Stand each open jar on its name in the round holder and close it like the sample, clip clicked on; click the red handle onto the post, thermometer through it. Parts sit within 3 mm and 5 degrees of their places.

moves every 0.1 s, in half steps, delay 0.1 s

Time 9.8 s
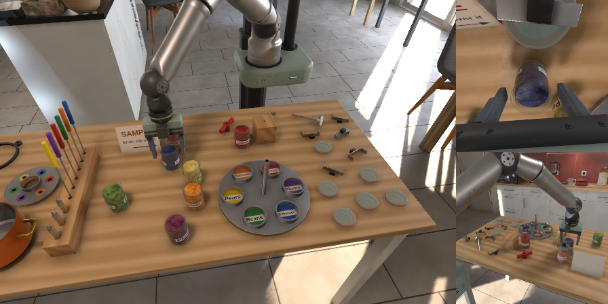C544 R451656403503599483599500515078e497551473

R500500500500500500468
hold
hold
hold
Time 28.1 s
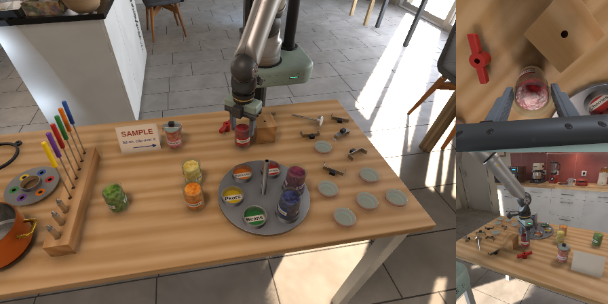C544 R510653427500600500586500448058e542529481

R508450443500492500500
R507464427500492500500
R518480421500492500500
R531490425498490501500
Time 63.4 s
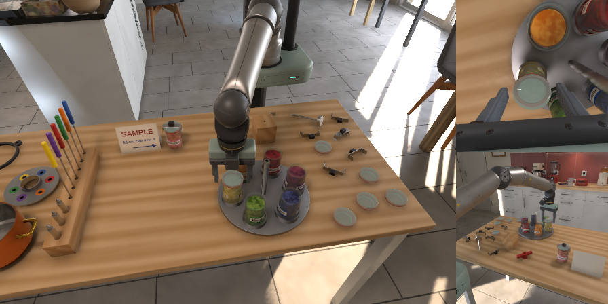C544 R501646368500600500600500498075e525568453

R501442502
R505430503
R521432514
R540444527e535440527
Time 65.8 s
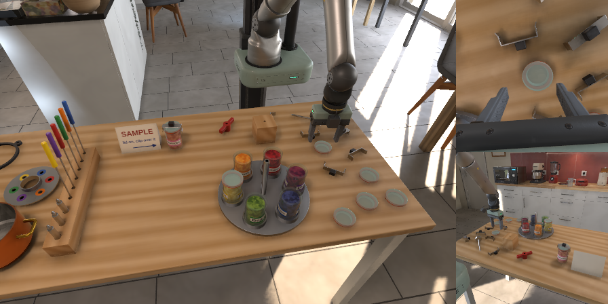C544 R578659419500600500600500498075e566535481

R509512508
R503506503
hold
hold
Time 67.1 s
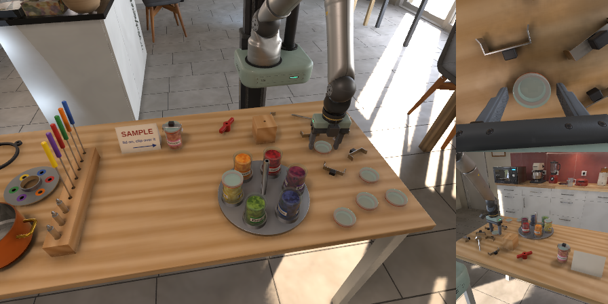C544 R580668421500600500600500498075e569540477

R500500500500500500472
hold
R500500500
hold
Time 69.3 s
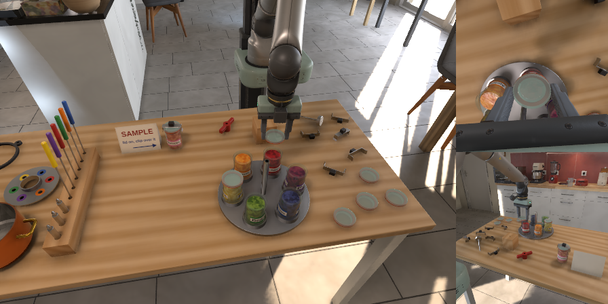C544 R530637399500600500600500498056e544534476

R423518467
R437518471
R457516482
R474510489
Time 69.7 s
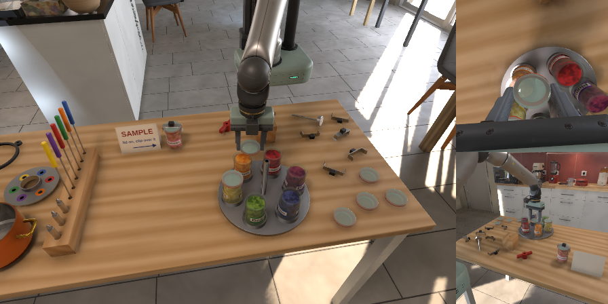C544 R513640391500600500600500498056e535541469

R487506493
R495502497
hold
hold
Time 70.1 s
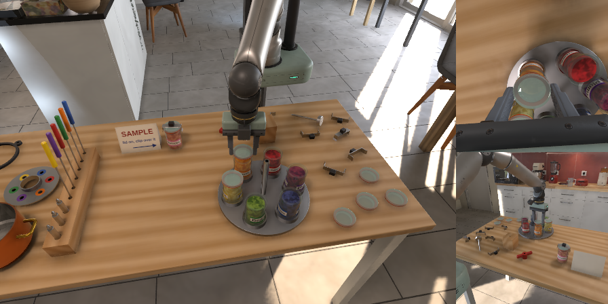C544 R509642390500600500600500498056e533543467

R500500500
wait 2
R500504500
R502508499
R502518499
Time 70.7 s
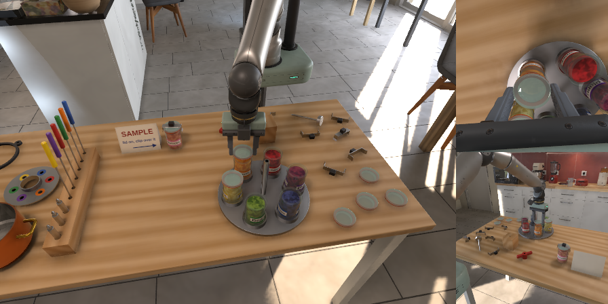C544 R509643390500600500600500498056e533543467

R501524502
R501518502
R500506500
hold
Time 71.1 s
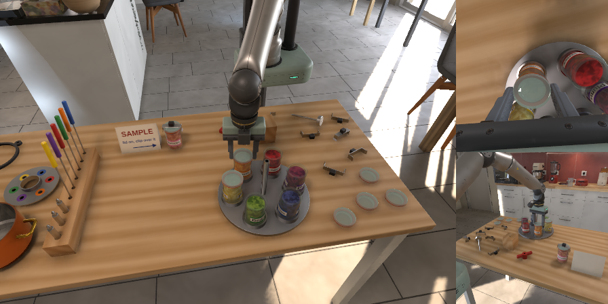C544 R509646390500600500600500498056e533545466

hold
R500502500500500500518
hold
hold
hold
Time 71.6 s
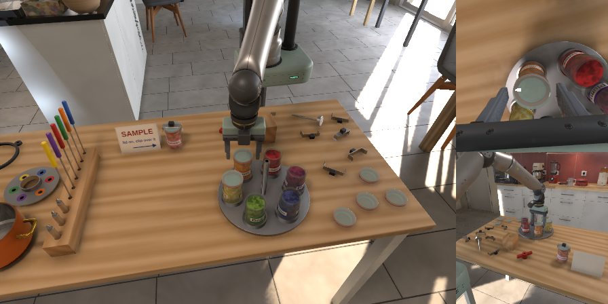C544 R509647390500600500600500498074e533545466

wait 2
R502484499
R504470501
R521466500
R542468500
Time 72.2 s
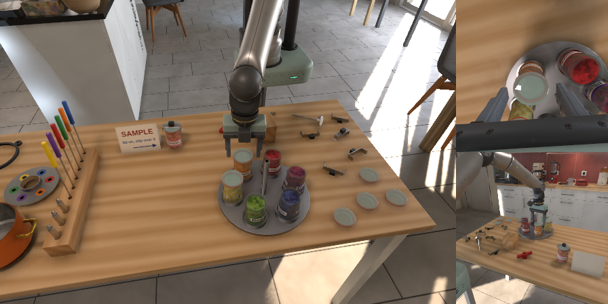C544 R509643390500600500600500498074e533544467

R566474498
R584482499
R597490497
R604496497
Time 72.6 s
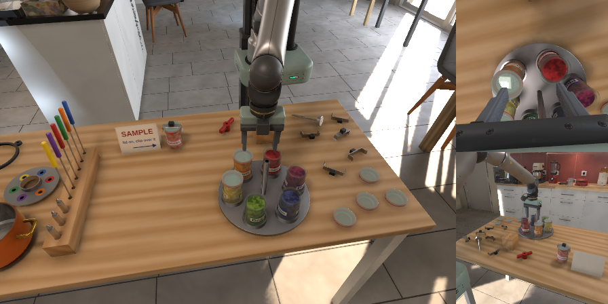C544 R523638390500600500600500498074e540540470

R608500498
R608500498
R608500498
R608502498
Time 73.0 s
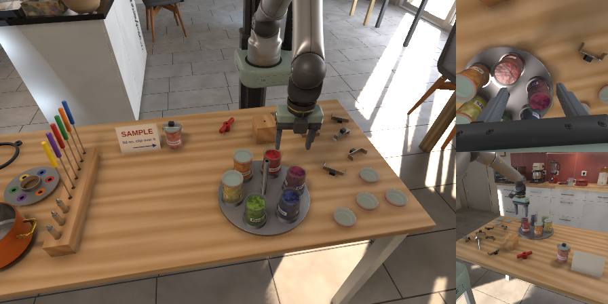C544 R547637389500600500600500498074e550540471

R604508499e555516502
R600514498e554520498
R596524498
R587536498
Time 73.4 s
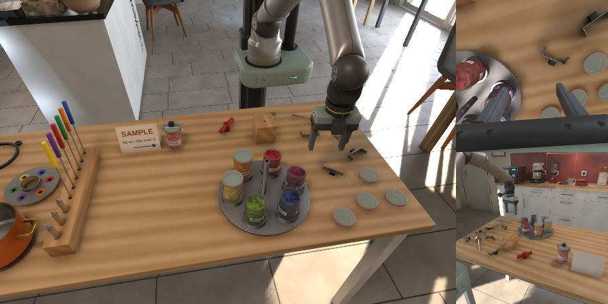C544 R570639389500600500600500498074e562543471

R584546499
R581548498
R577550499
R575552500
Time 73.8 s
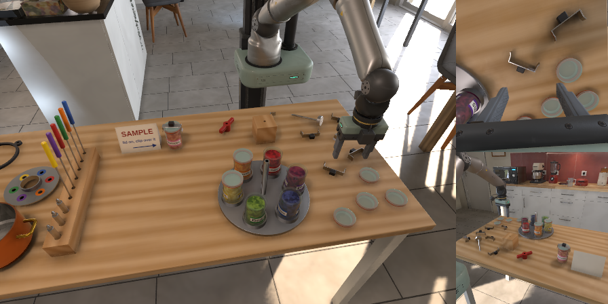C544 R589648389500600500600500498074e571551468

R569548500
R558542499
R541530498
R527518500
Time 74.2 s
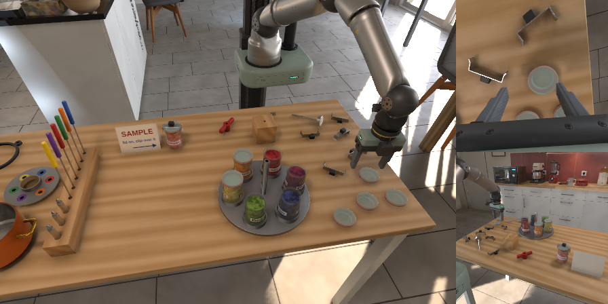C544 R604659389500600500600500498074e579561466

R515508500
hold
hold
R500500500
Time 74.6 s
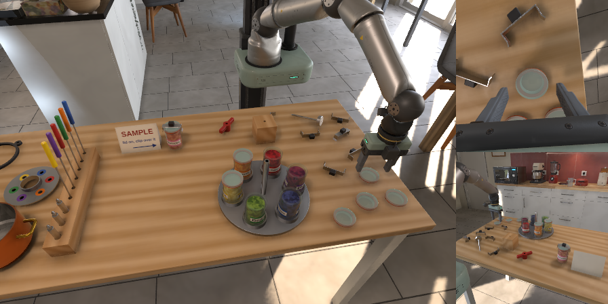C544 R608661388500600500600500498074e581564465

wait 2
R500510500
R500520500
R500530500
R498532501
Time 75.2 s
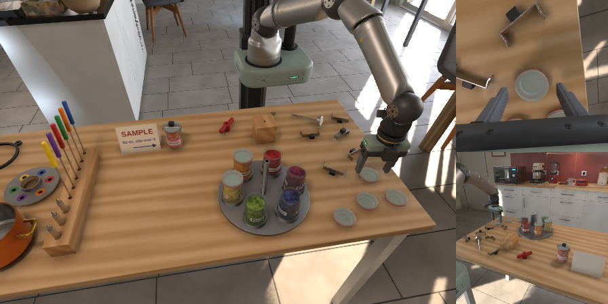C544 R608663388500600500600500498074e581565465

R498522501
R500508500
hold
R500502500500500500472
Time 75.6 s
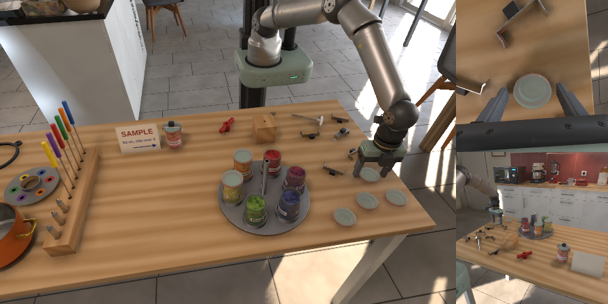C544 R608668388500600500600500498074e581567464

hold
R500500500
hold
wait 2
R496486501
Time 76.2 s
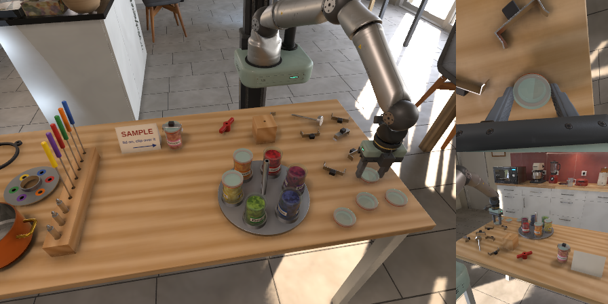C544 R608668388500600500600500498056e582567464

R490472501
R475456501
R459444502
R445432505
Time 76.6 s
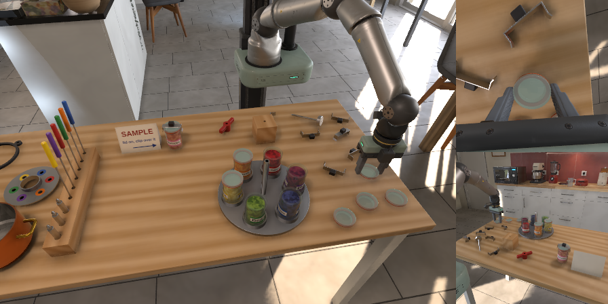C544 R605663389500600500600500498056e580563465

R435426506
R426426506
R422432505
R416444505
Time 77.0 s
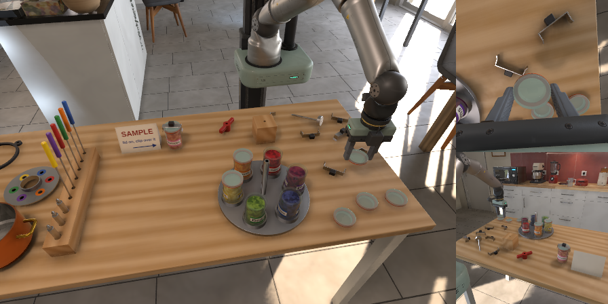C544 R591647390500600500600500498056e572550469

R412460506
R406474506
R399486506
R395494507
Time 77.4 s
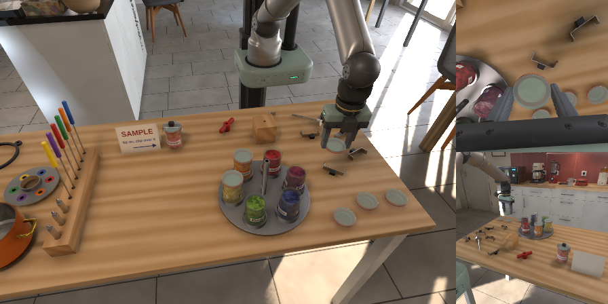C544 R572638391500600500600500498056e562541473

R395500507
R400506508
R404512507
R418518506e473502494
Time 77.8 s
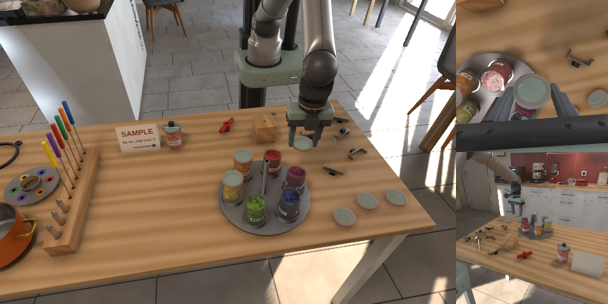C544 R548638393500600500600500498056e551538473

R434520504
R455516503
R470510503
R485504500
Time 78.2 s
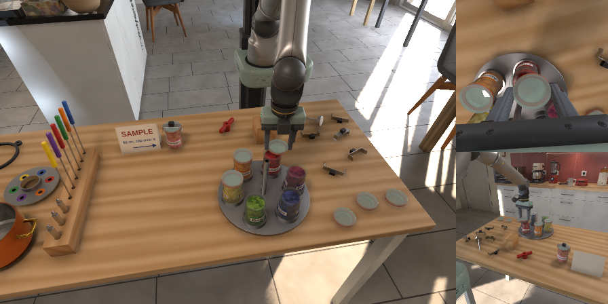C544 R533641394500600500600500498056e546539471

R494502500
hold
hold
hold
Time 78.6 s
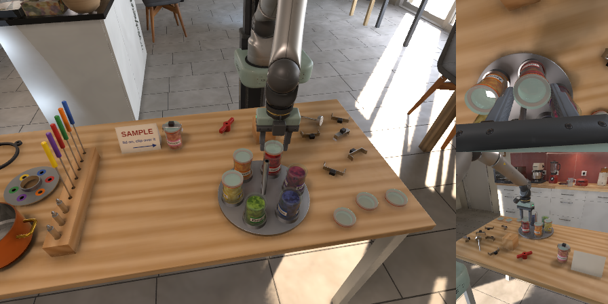C544 R531642394500600500600500498056e545539471

R502502499
R502506499
R502518499
R500526500
R500518500
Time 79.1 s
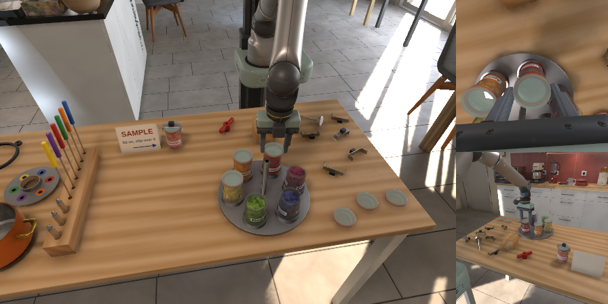C544 R532645394500600500600500498056e545540470

hold
hold
R500500500500500500518
hold
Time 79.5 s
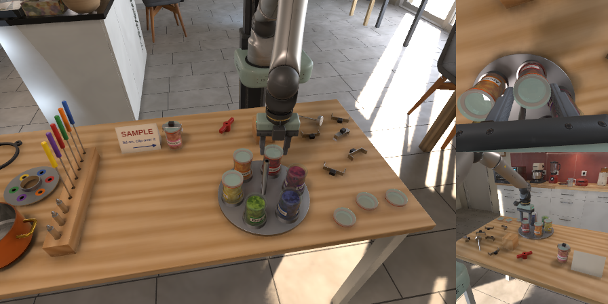C544 R532646394500600500600500498056e545541470

hold
hold
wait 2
R500486500
R503472497498500501500
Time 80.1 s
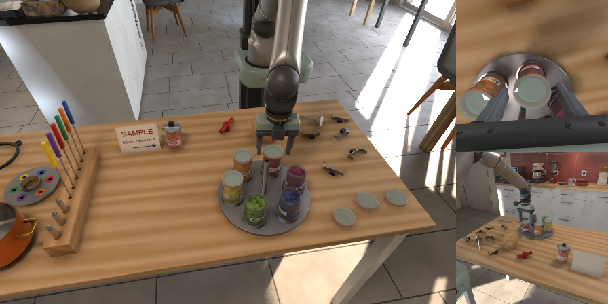C544 R532646394500600500600500498074e545541470

R516464485494500500500
R530466470492500500500
R548474454490500501500
R561484441490500501500
